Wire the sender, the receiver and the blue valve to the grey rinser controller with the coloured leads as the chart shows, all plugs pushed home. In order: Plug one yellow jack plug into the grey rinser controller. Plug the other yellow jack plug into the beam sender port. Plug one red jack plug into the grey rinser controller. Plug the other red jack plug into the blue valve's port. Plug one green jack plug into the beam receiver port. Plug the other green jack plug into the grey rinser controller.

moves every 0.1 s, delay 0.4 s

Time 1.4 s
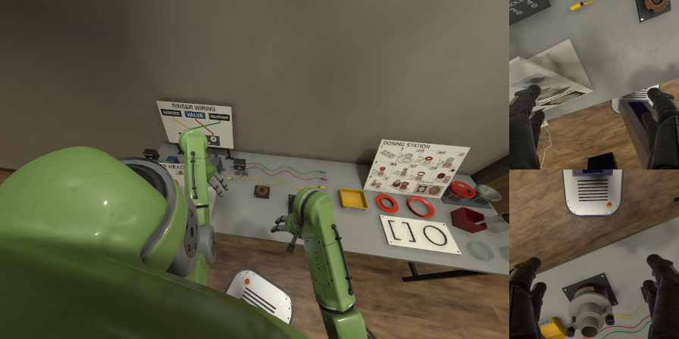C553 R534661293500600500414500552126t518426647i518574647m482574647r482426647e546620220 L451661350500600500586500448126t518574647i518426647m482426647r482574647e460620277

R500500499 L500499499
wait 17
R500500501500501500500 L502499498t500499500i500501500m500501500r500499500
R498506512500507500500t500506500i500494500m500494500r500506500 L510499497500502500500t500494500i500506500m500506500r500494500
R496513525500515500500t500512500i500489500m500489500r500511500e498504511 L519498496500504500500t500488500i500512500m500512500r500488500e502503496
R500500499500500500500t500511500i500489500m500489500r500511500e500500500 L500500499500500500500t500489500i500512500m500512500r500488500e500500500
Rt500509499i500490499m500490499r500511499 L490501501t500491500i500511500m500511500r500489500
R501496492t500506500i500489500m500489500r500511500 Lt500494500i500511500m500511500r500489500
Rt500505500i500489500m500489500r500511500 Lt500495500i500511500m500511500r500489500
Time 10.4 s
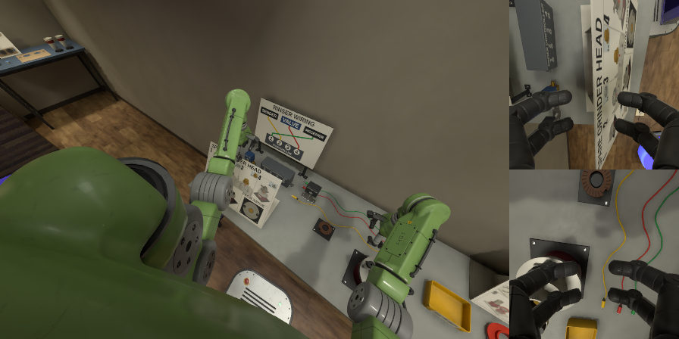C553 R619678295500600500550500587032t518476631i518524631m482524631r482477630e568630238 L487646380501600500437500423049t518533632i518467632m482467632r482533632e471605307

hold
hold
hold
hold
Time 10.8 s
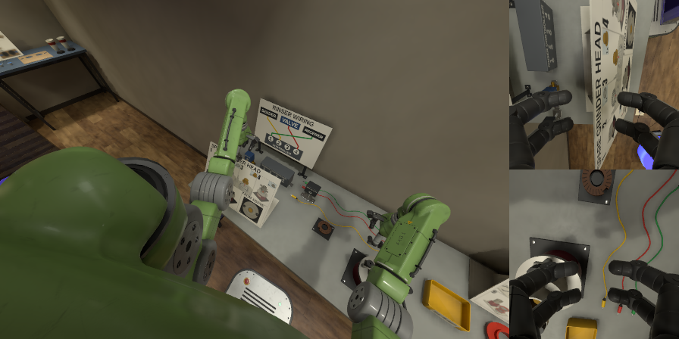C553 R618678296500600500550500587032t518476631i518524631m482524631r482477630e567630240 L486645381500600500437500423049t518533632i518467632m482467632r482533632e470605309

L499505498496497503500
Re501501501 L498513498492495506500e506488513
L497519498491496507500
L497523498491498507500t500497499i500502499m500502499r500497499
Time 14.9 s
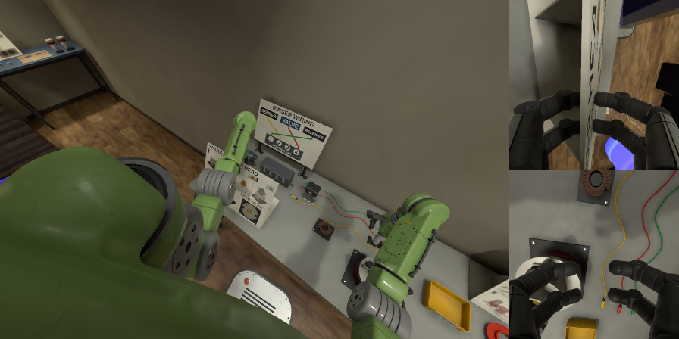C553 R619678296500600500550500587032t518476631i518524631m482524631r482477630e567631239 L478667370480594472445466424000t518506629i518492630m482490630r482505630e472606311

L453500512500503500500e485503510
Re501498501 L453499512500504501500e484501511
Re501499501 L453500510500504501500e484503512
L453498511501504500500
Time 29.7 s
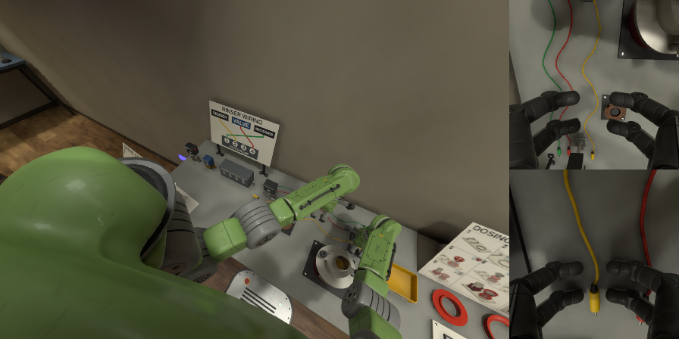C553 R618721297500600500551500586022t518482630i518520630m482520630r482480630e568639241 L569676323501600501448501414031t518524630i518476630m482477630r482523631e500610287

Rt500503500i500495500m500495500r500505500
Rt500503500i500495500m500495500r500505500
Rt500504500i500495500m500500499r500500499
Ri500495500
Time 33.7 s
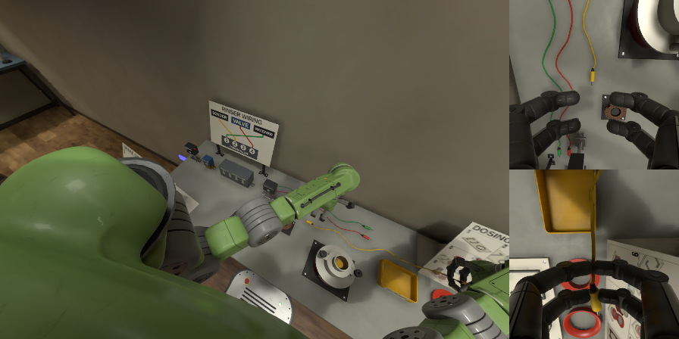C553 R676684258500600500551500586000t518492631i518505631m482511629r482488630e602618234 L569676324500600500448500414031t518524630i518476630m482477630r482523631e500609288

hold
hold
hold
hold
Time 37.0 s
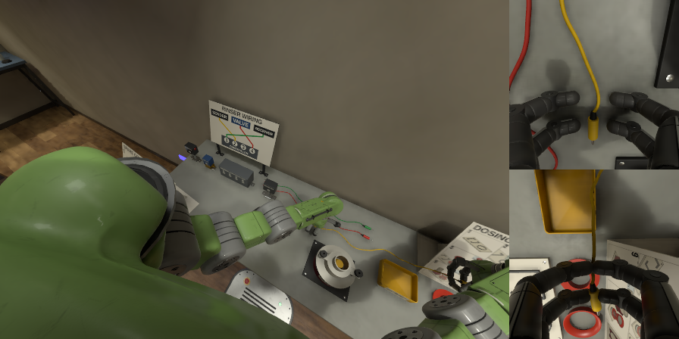C553 R676683258500600500551500586000t518492631i518505631m482511629r482488630e602618234 L574720322500600500445500416031t518524630i518476630m482477630r482523631e512621292

L498501499t500495500i500505500m500505500r500495500
L498501499
hold
Lt500498500i500505500m500505500r500496500
Lt500498500r500496500
Lt500498501i500504501m500504501r500496501
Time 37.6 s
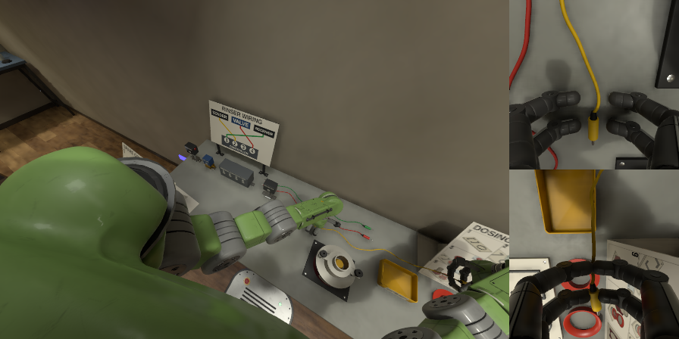C553 R676683258500600500551500586000t518492631i518505631m482511629r482488630e602618234 L574720322500600500445500416027t518521630i518478630m482479630r482521630e512621292

L498501499t500497501i500504501m500504501r500496501
Lt500496500i500504500m500504500r500496500
Lt500496500i500505500m500505500r500495500
Lt500496500i500505500m500501500r500499500
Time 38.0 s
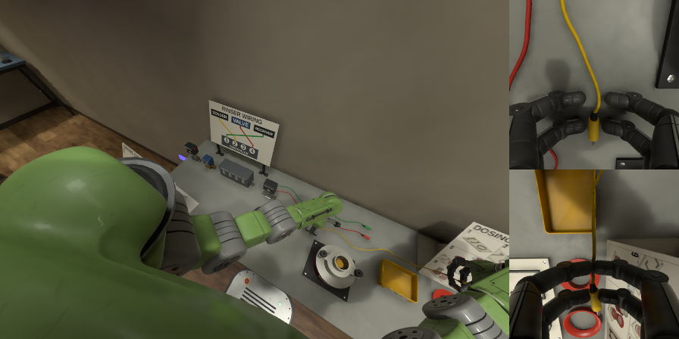C553 R676683258500600500551500586000t518492631i518506632m482511629r482488630e602618234 L574720322500600500445500416018t518518630i518484630m482484630r482516630e512621292

Lt500496500i500505500
Lt500496500i500505500m500499500r500501500
Lt500496500i500505500
Lt500496500i500505500
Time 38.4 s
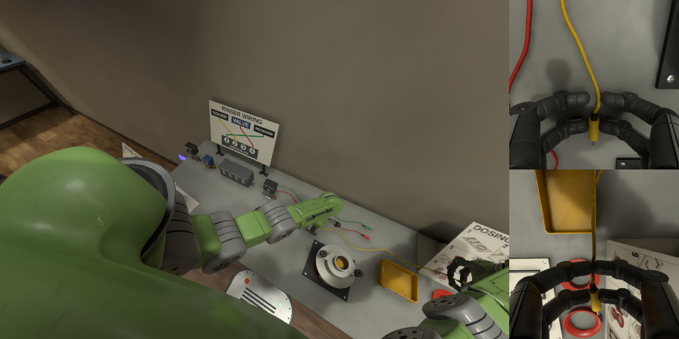C553 R676683258500600500551500586000t518492631i518506632m482511629r482488630e602618234 L574720322500600500445500416009t518514630i518488630m482487631r482513630e512621292

Lt500496500i500505500
Lt500501500i500505500
Lt500497498i500506497m500506498r500495498
Lt500493495i500511492m500511494r500489494
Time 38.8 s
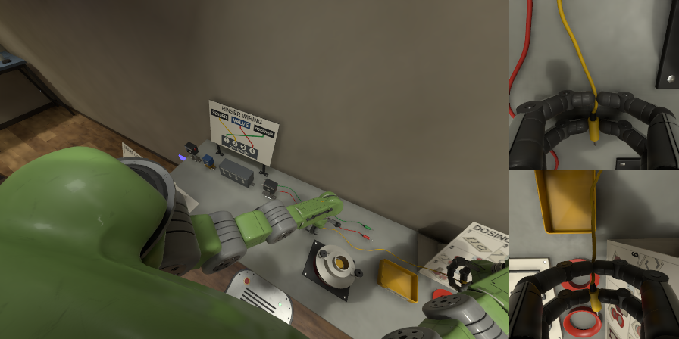C553 R676683258500600500551500586000t518492631i518506632m482511629r482488630e602618234 L574720322500600500445500416001t518510631i518493631m482486630r482514630e512621292

Lt500490493i500514489m500515491r500485491
Lt500490494i500514490m500514492r500486492
R499497500 L497493499i500513491r500487493
R499496500 L497479499
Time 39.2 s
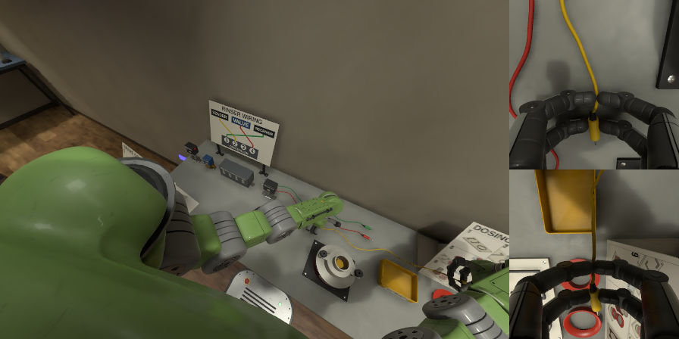C553 R676683258500600500551500586000t518492631i518506632m482511629r482488630e602618234 L574720322501600500445500416000t518510631i518495631m482487630r482513630e512621292

R497495499 L498464499i500514491
R496493498 L496454499
R493490497500499498500 L492448498501501502500e487492493
R488486496498498497500 L485448497502502504500
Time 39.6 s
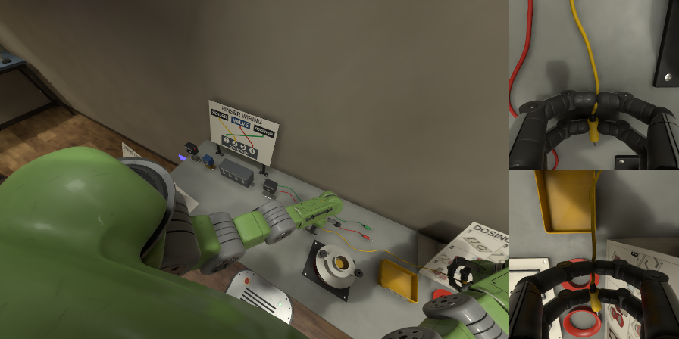C553 R676683258500600500551500586000t518492631i518506632m482511629r482488630e602618234 L574718322500600500445500416000t518509630i518495630m482488630r482511629e511621292

R481483493497496495500 L478451495503503506500
R475480491496495493500 L471455493504503508500
R471477490495495491500 L467457493505504509500
R470475490495495491500 L465458493505504509500
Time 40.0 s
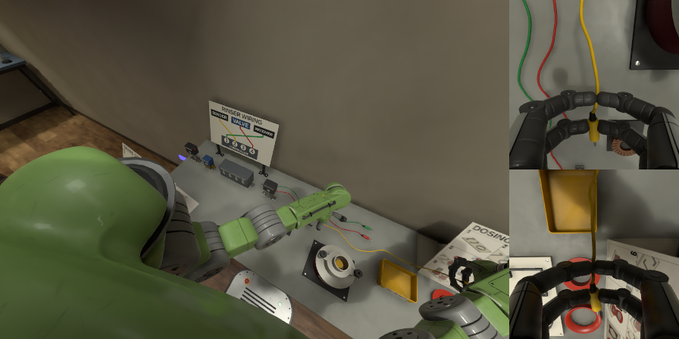C553 R674681257502600500551499586000t518492631i518506632m482511629r482488630e600619234 L571699322499600502444501417000t518509630i518495630m482488630r482511629e504620288

R470476489496495491500 L465460493506504510500
R472477490496494492500e481506495 L466462492506504510500e485491489
R476481491496495493500 L471467493505504509500e487498491
R481486493497497494500 L478474496504503507500e491499494
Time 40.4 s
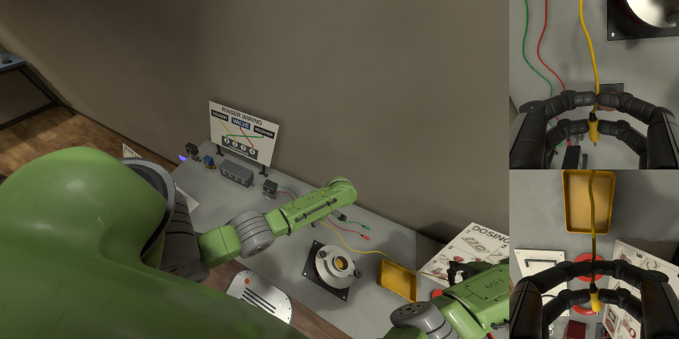C553 R664672254514599494544499590000t518492631i518506632m482511629r482488630e586624231 L559680320490599509440501420000t518509630i518495630m482488630r482511629e496616283

R488491496498498496500 L486484498e496499497
R495495498 L493494499
Re499495500 L497499500500500502500e501501501
Re500496500 Le502499501
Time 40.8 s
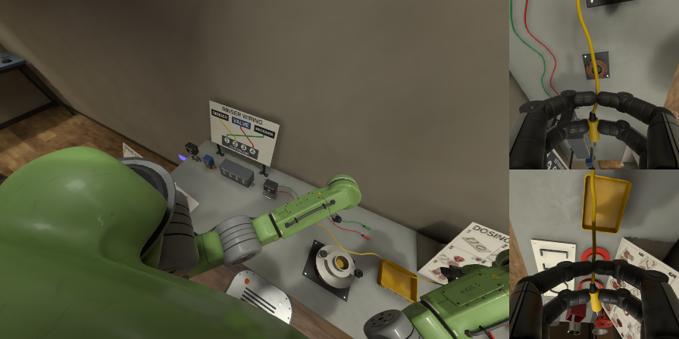C553 R654662250527596491537499593000t518492631i518506632m482511629r482488630e572628228 L546664317480596519435502424000t518509631i518495630m482488630r482511629e488612278

hold
hold
hold
hold
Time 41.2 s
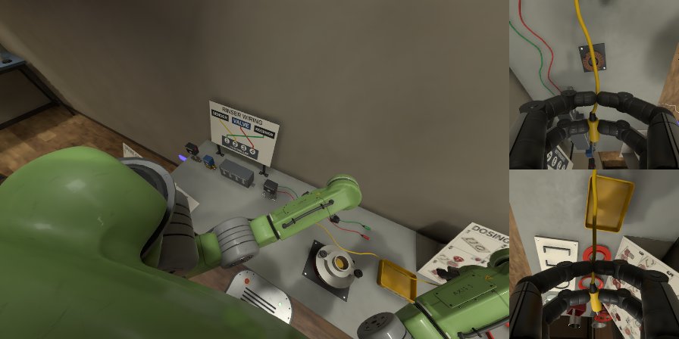C553 R652661249529595489536499593000t518492631i518506632m482511629r482488630e568629226 L544662317477595520434500425000t518509631i518495630m482488630r482511629e486613277

hold
hold
B501503502
B505512510
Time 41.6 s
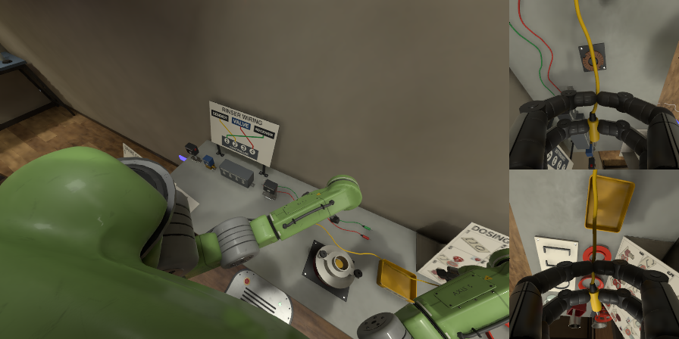C553 R652661249529595489536499593000t518492631i518506632m482511629r482488630e568629226 L543662317477595520434500425000t518509631i518495630m482488630r482511629e486613277

B510525520
B514537529
B517547536
B520554542
B521557545
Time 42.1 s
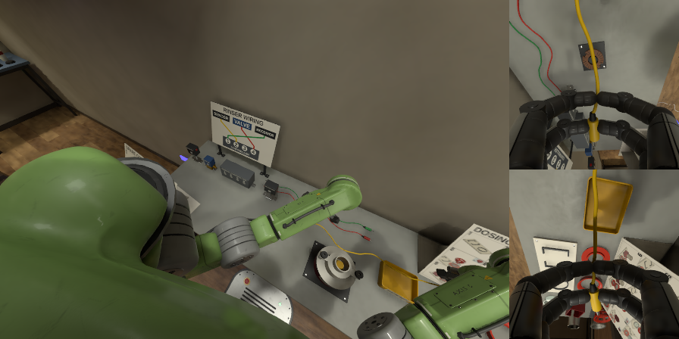C553 R651662250529595490536499593000t518492631i518506632m482511629r482488630e566629228 L543662318477595521434500425000t518509631i518495630m482488630r482511629e485613279

B520556544
B519552541
B516545536
B513535528
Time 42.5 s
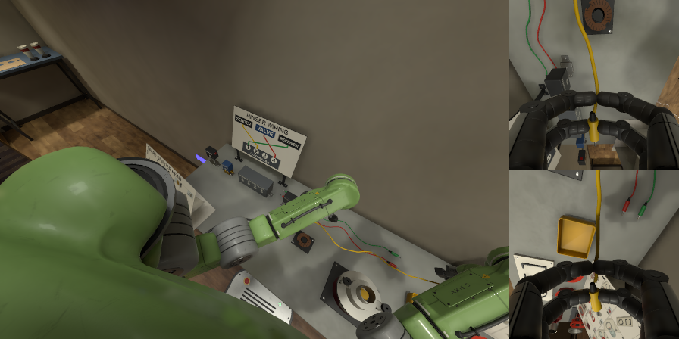C553 R651661250529595489536499593000t518492631i518506632m482511629r482488630e566629227 L542662318477595520434500425000t518509631i518495630m482488630r482511629e485613278

B509523518
B504510508
L504499496
hold
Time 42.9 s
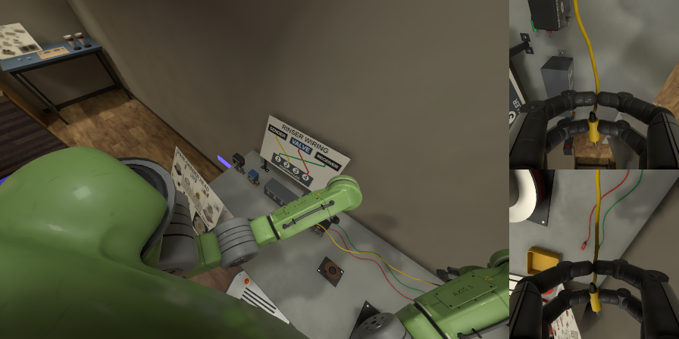C553 R652661248529595489536500593000t519492631i518506632m482511629r482488630e568629224 L544662316477595520434500425000t518509631i518495630m482488630r482511629e487612275

L502499497
hold
hold
hold
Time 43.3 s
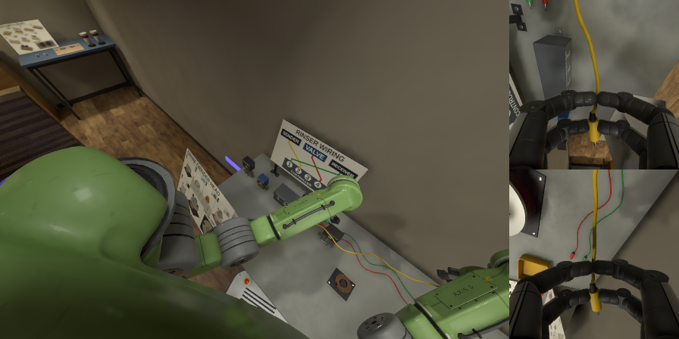C553 R653660248529595489536500593000t519492631i518506632m482511629r482488630e569629224 L544662316477595520434500425000t518509631i518495630m482488630r482511629e488612275

hold
hold
hold
hold
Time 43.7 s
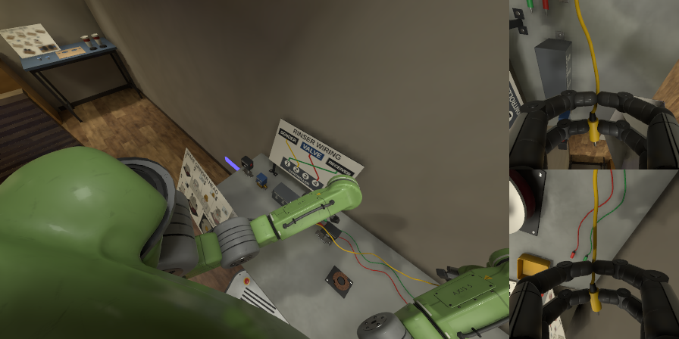C553 R652661249529595489536499593000t519492631i518506632m482511629r482488630e567629227 L543662318477595520434500425000t518509631i518495630m482488630r482511629e486613278

hold
hold
hold
hold
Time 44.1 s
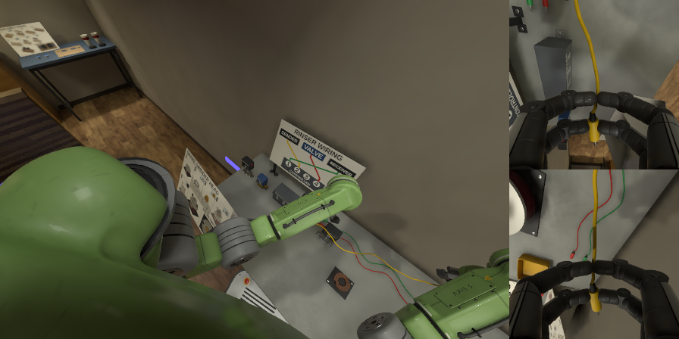C553 R652661249529595489536500593000t519492631i518506632m482511629r482488630e568629226 L544662317477595520434500425000t518509631i518495630m482488630r482511629e486613277

hold
hold
hold
hold
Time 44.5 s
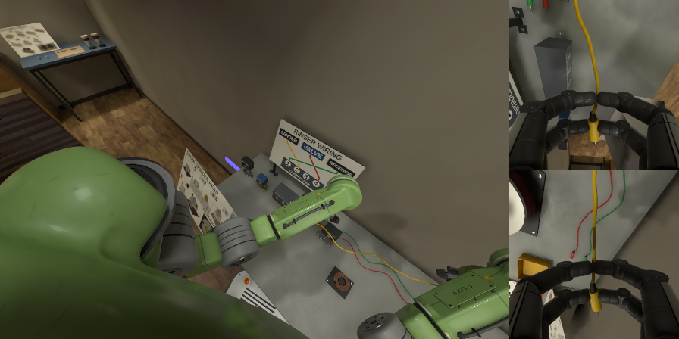C553 R652661249529595489536500593000t519492631i518506632m482511629r482488630e568629226 L543662317477595520434500425000t518509631i518495630m482488630r482511629e486613277

L498500500
R493500503500499501500 L495501503499502499500
R481503509501496502500 L489503508498505498500
R469505516501493504500 L482505514497509497500
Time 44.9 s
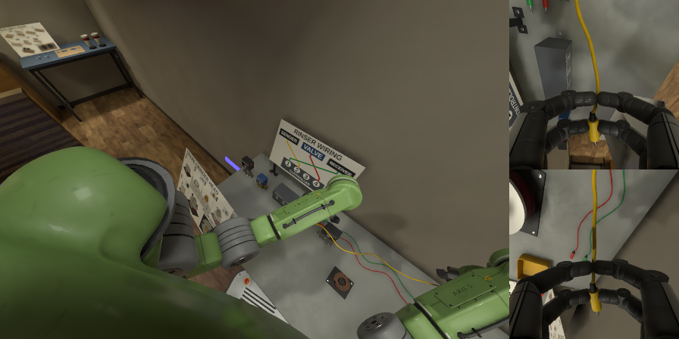C553 R652661249529595489536499593000t519492631i518506632m482511629r482488630e568629226 L544662317477595520434500425000t518509631i518495630m482488630r482511629e486613277

R458508522502492506500 L475507520496513496500
R452509525502491507500 L472508524496515495500
R450510526501489507500 L471509525495516495500
R450511527501489508500 L472509525494516496500
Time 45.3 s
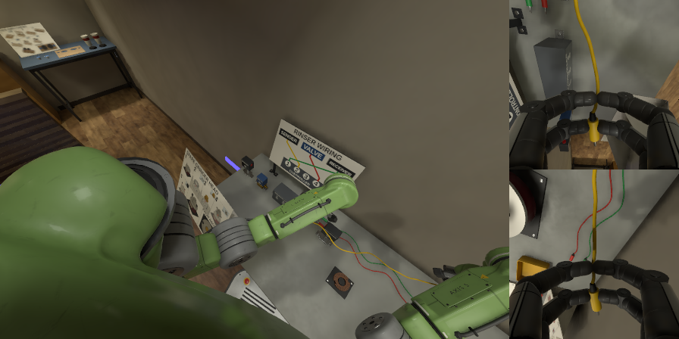C553 R648662251528596491533499594000t519492631i518506632m482511629r482488630e565629226 L542663319479596520432500427000t518509631i518495630m482488630r482511629e484614277

R450512527501490508500 L473509525494516496500
R451511527501489508500 L473509525494516497500
R451511527501489508500 L473509524495516497500
R450511527501489508500 L473509524495516498500
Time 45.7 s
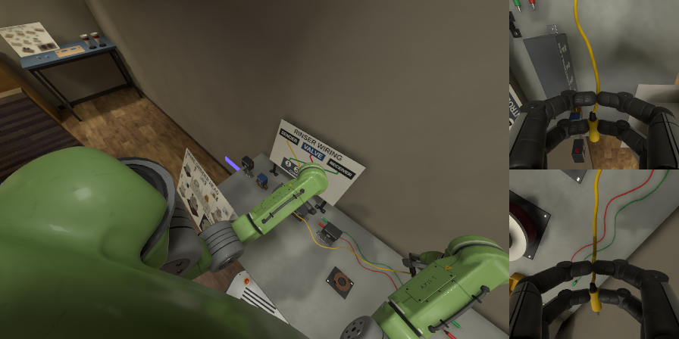C553 R630666262520598496520500598000t519492631i518506632m482511629r482488630e557631224 L532666329489598516417500443000t518509631i518495630m482488630r482511629e476620277

R449511526500489507500e494499498 L472509525495517499500e499508513
R450511526500488505500e497496499 L473509525496518499500e500509514
R450511527500488504500 L473509524498518499500
R450511527500488503500 L473509524499518500500
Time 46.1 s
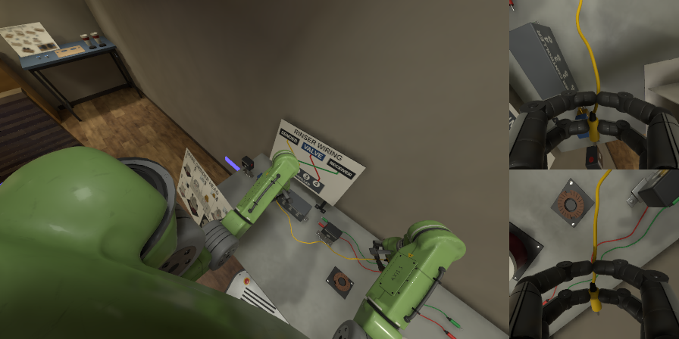C553 R608671275510600499504500600000t519492631i518506632m482511629r482488630e551632222 L520671340497600508406500465000t518509631i518495630m482488630r482511629e472624279

R450511527501487503500 L473509524499519501500
R450511527501487502500r500514492 L474509524500519501500
R450511526501487501500 L474509524501519500500
R450511526501487501500 L473508524501520500500
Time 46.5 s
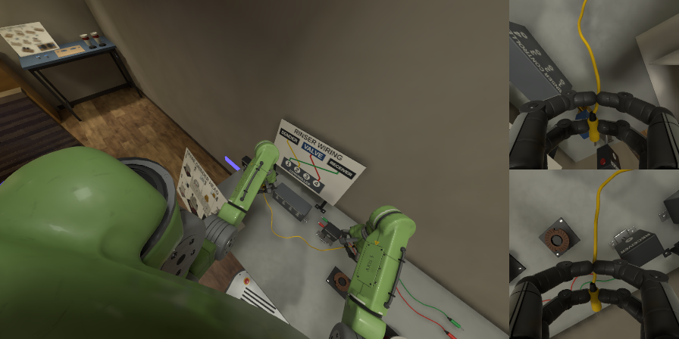C553 R587676287503600500486501599000t518492631i518506632m482511629r482488630e549631222 L509675352501600501400501491000t518509631i518495630m482488630r482511629e471627285

R450511527501487501500 L473508523501520500500
R450511527500487501500 L474509523501519501500
R450513528501487501500 L474510523501519501500
R452516528501488501500 L474510523501519500500
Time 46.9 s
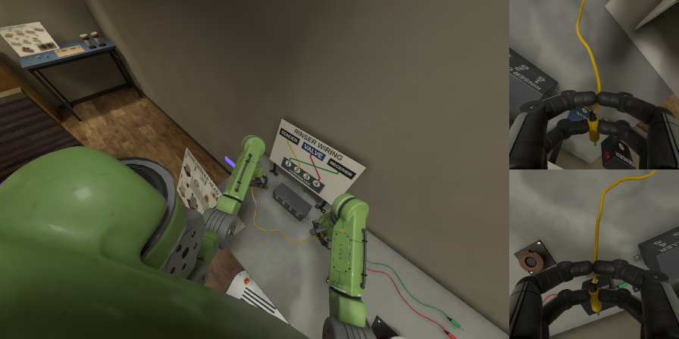C553 R565681299501600500467501595000t518492631i518506632m482511629r482488630e548634226 L498679363500600499402501520000t518509631i518495630m482488630r482511629e470629292

R454521527501489501500 L473511522501519500500
R458525526501490501500 L475512519501517501500
R462530525501492501500t500510493 L477514516501515501500
R469530522502495501500 L480513513502512500500
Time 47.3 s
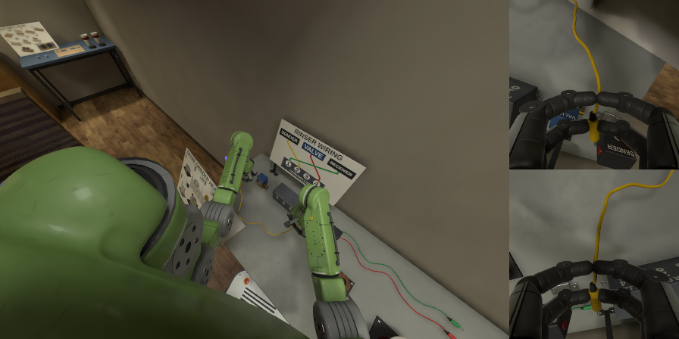C553 R544686312501600499450501586000t518492631i518506632m482511629r482488630e545635236 L486684374500600499412501548000t518509631i518495630m482488630r482511629e469630299

R477525517502497501500 L485510509501509500500
R485517511502498501500 L490506505501506501500
hold
R500501500501499501500
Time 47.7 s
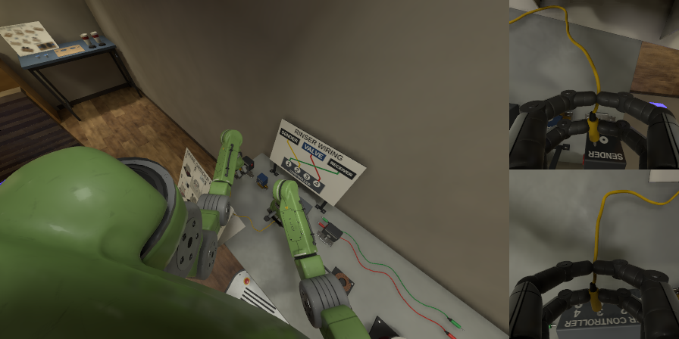C553 R526698324501600499437502578000t518492631i518506632m482511629r482488630e540635249 L475690383500600499428501569000t518509631i518495630m482488630r482511629e466631307

hold
hold
hold
hold
